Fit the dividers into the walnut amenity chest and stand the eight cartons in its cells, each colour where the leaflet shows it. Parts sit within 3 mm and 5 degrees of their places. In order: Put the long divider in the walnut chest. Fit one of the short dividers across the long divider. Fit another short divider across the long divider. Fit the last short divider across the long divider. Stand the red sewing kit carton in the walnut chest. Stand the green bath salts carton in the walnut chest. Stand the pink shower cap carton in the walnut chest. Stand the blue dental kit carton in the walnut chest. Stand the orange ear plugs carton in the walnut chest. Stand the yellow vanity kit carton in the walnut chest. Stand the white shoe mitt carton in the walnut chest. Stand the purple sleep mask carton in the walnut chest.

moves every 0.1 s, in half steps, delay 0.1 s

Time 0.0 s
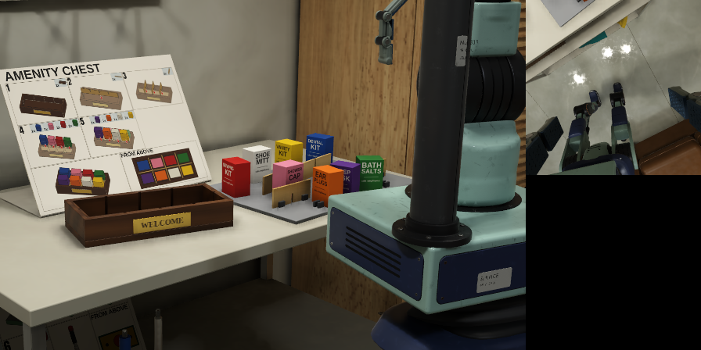C515 R567549618500600499590501544138e565454535

hold
B502498502
B507494506
B513488512
B520481518
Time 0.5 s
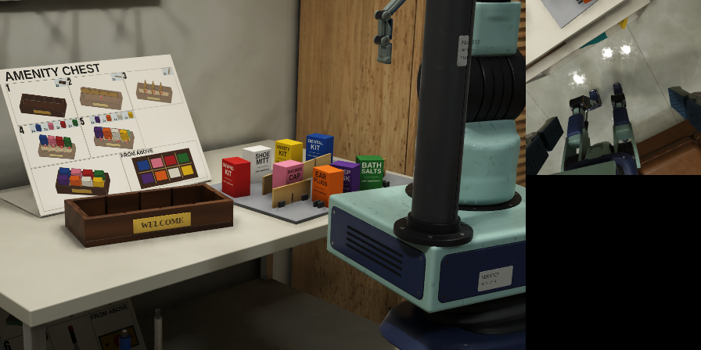C515 R567549620500600499589500545138e566454536

B526476524
B531472528
B534469531
B537466533
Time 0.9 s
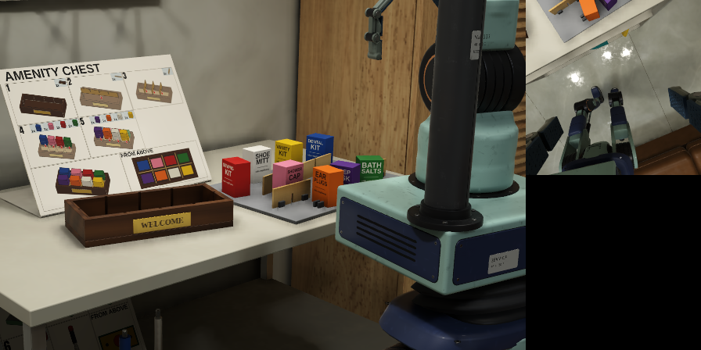C515 R563549635500600499586500552138e568454550

B538466534
B537467534
B536468532
B533471529
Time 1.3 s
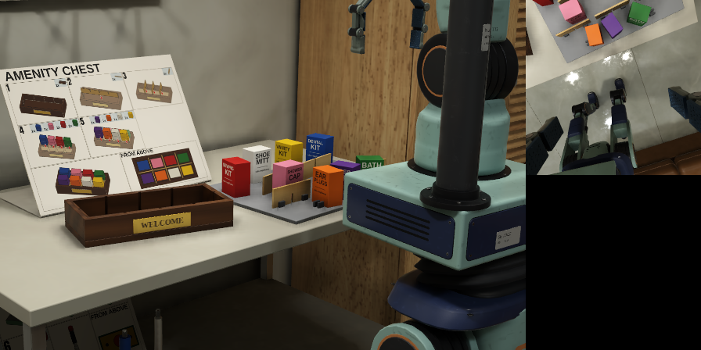C515 R557549656500600499580500560138e571454571

B528475526
B522479522
B517484516
B511490509
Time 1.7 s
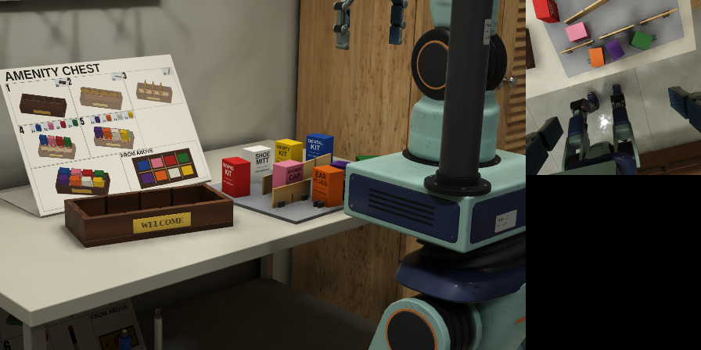C515 R551549669500600499575501566138e571454587

hold
hold
hold
hold
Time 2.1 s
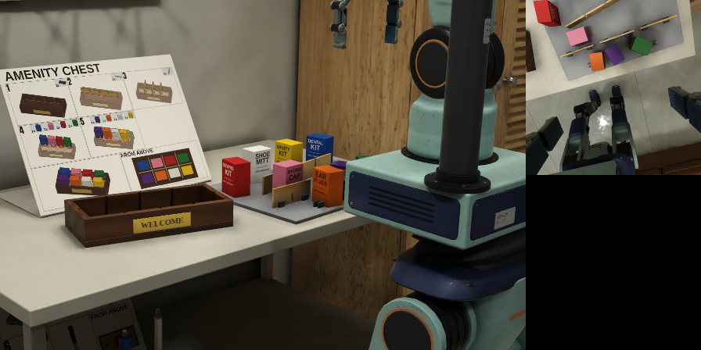C515 R550549671500600499574501567138e571454591

hold
hold
R499502502500502500500
R494512510500508500500
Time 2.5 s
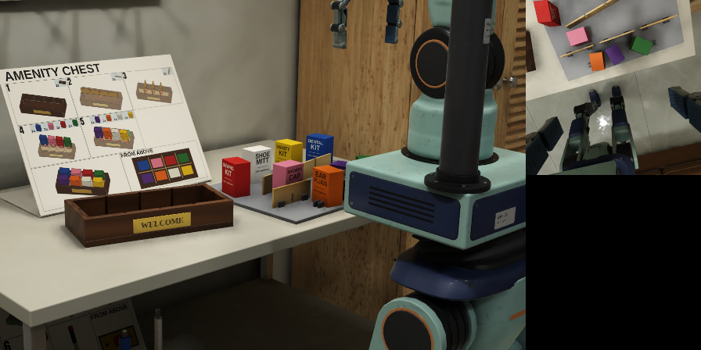C515 R550549671500600499575501567138e571454591

R488526519500516500500
R480540529500526500500
R475548535500532500460
R474552539502536501460
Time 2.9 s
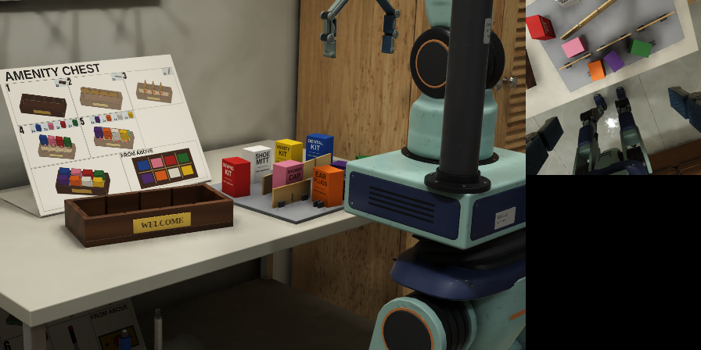C515 R548555675500600499582501557138e567454596

R474552539502536501460
R474550537502536501460
R474550537502536501460
R474550537502536501460
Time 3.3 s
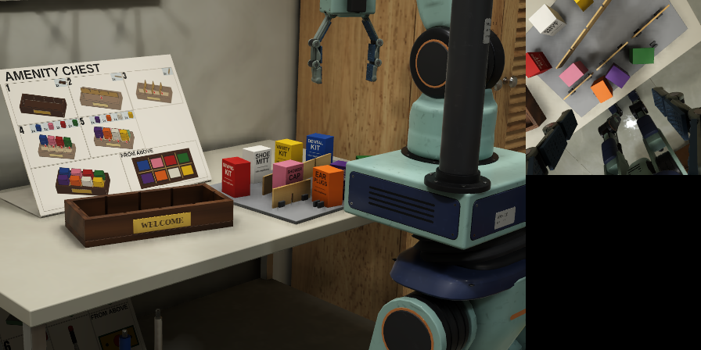C515 R541567685500600499595500530099e558458607

R474550537502536501460
R474550537502536501460
R474550537502536501460
R474548537502536501472
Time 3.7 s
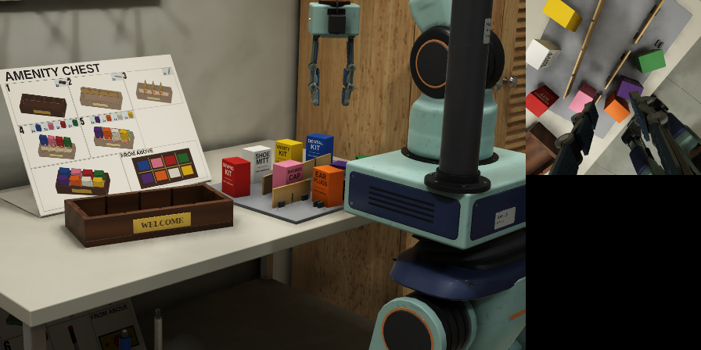C515 R536578693500600499600500502041e550463617

R476548538502536501500
R476550538502536501500
R474552537502536501500
R474552537502536501500
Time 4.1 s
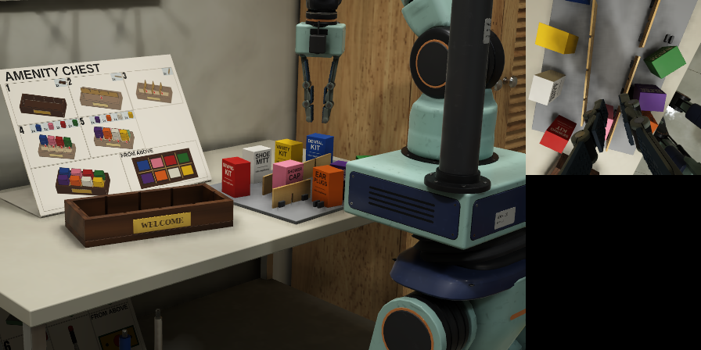C515 R531588700501600499598499478020e542471627

R474552537502536501500
R474550537502536501500
R474548537502532501500
R480538529501524503500
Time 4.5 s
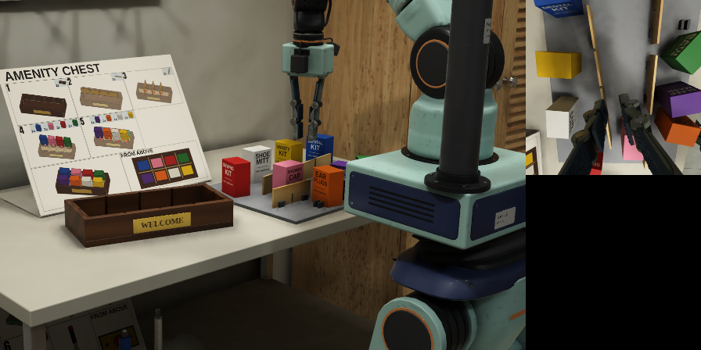C515 R525600709501600499586499450020e534481635

R488526519501518503500
R494512509502510501500
hold
hold
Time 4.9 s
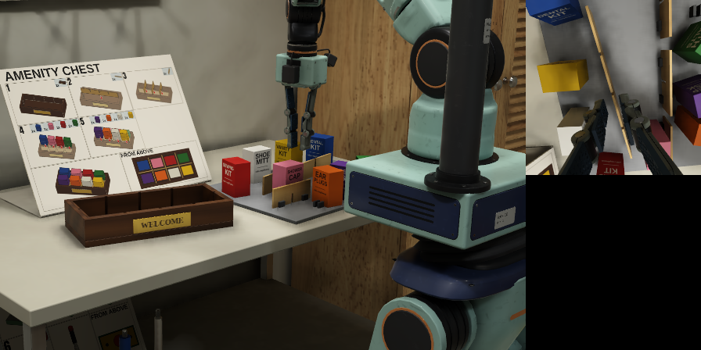C515 R522605713500600500580500440020e531487639

R500498500
hold
hold
R501518503
R503534503500498500500
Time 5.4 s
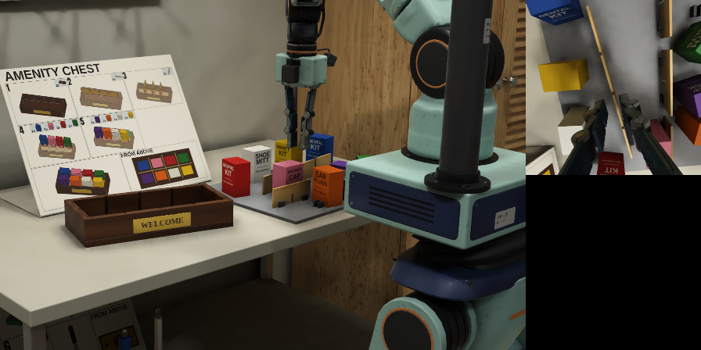C515 R522605713500600500580500440021e531487639

R502542505
R503542503
R501540503
R502536501
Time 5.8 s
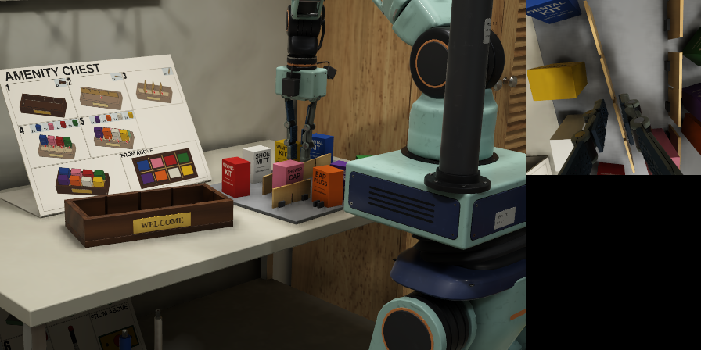C515 R523613713500600500581500441020e530492643

R500530500
R501528498
R500516500
hold
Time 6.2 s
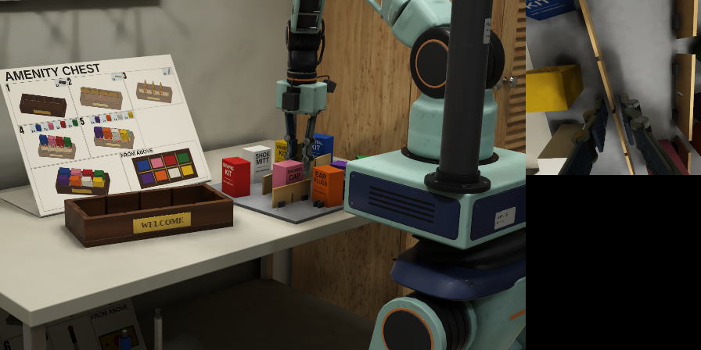C515 R523620714500600500581500441020e529495645

hold
R500500500500500500480
hold
hold
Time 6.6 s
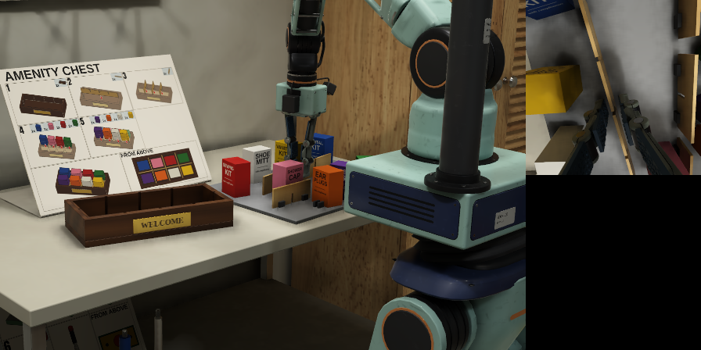C515 R523621714500600500581500441015e529496645

hold
hold
hold
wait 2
R500476500
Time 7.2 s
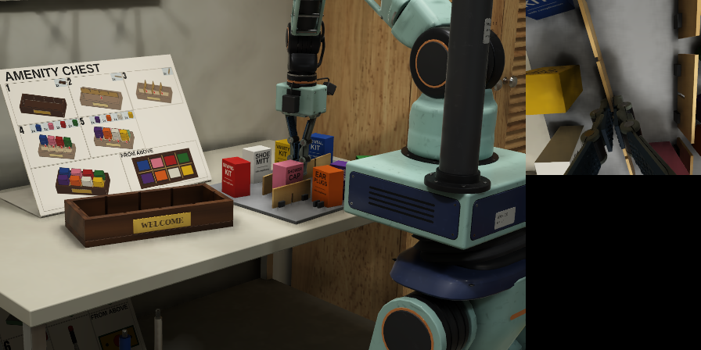C515 R523621714500600500581500441003e529496646

R500448500
R499420497
R496408494
R478412478498504499500
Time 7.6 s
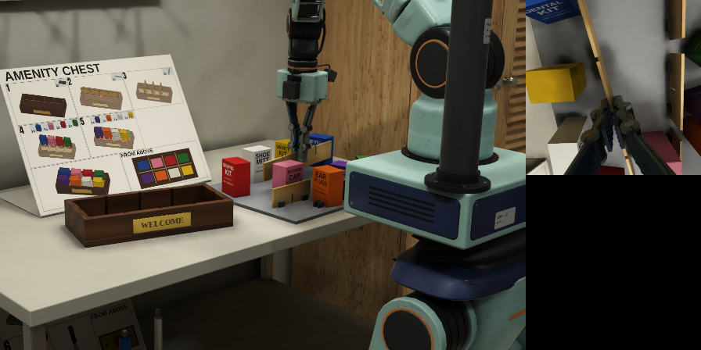C515 R523611713500600500581500441003e531490642

R457430457498508499500
R438460439500510500500e472470439
R428484428500512500500e467478442
R426498425498514499500
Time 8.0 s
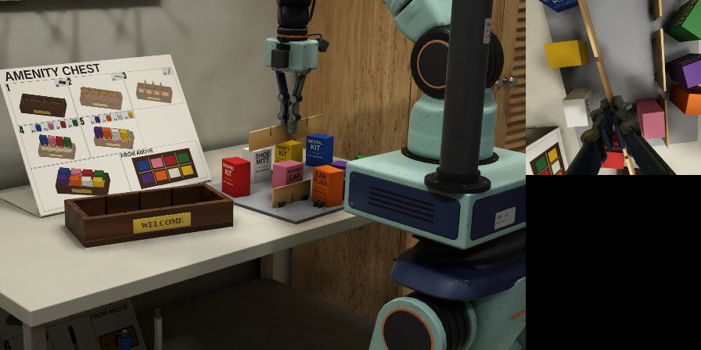C515 R514596705499600500578501437003e529481630

R426500425498514499500
R426500425500514500500
R425498425499514502500
R425500425497512501500
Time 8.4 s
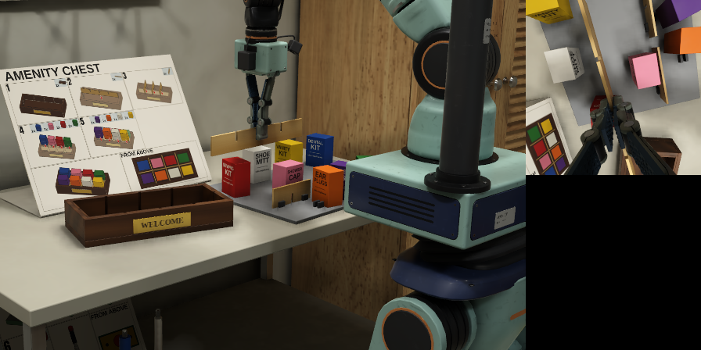C515 R500596691500600500572500430003e523478619

R425500425497512501500
R425500425500514500500
R425498425499514502500
R426498425499514502500
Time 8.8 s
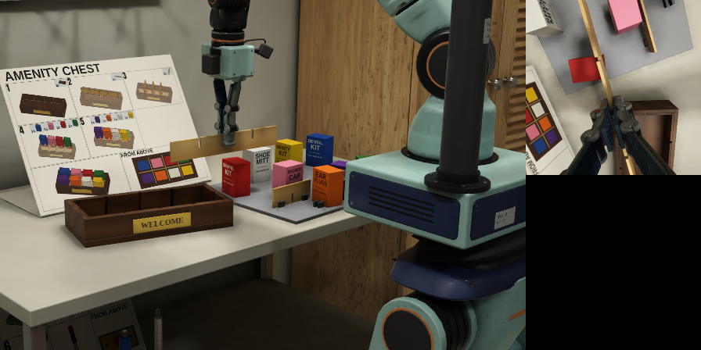C515 R482596672500600500563500422003e518477608

R426498427499514502500
R425500425499512502500
R425500423498512499500
R426504425498514499500
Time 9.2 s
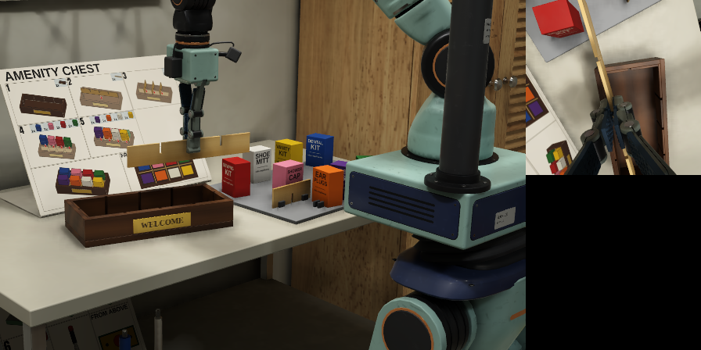C515 R466595656499600500555501416003e513478598

R431512431499512502500
R446532446499510502500
R464550462499506502500
R480554479499504502500
